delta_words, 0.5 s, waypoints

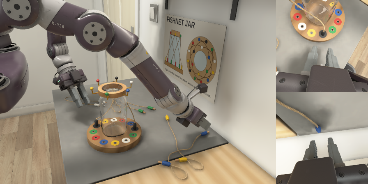R 230 433 680, 64 67 38, -52 0 86, 28. L -206 392 755, 45 79 -41, -68 0 -74, 23. Base. Camera 487, 0 42 91, 100 0 0

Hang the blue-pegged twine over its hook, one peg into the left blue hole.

R right 4 down 34 near 2 cw 2 L right 0 tipaway 0 B500500500
